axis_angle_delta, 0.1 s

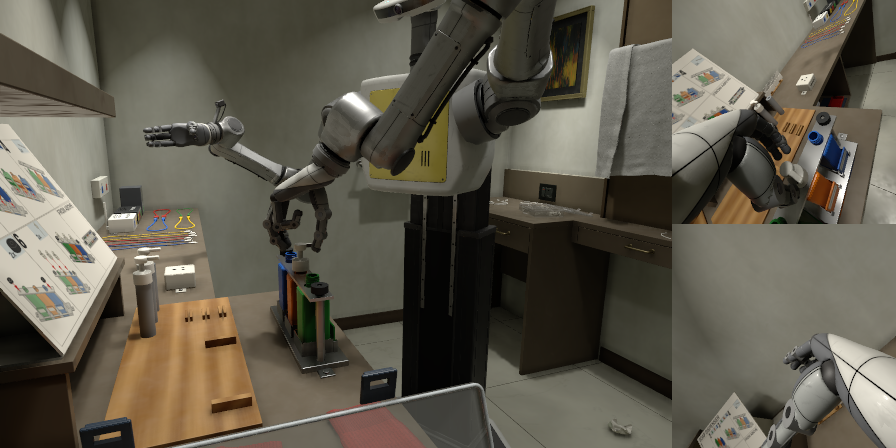R 410 -561 375, 76 65 -3, 65 -76 -9, 104, tips 9 -10 133, 25 112 135, 7 113 135, -11 113 131. L 501 24 175, -1 0 -100, -39 92 1, 43, tips 14 -21 134, 25 -81 135, 7 -81 135, -11 -43 71. Base. Camera 1033 573 361, -74 -65 -20, -66 75 -1

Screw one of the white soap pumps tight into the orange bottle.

right position: 0.1 0.1 0.0; rotation: -0.96 -0.28 0.05 0.1
left position: 0.0 0.1 -2.0; rotation: -0.13 -0.72 -0.68 0.4; thumb: 0.0 0.0 0.0; index: 0.0 0.0 0.0; middle: 0.0 0.0 0.0; ring: 0.0 0.0 0.0
base: 0.0 0.0 0.0
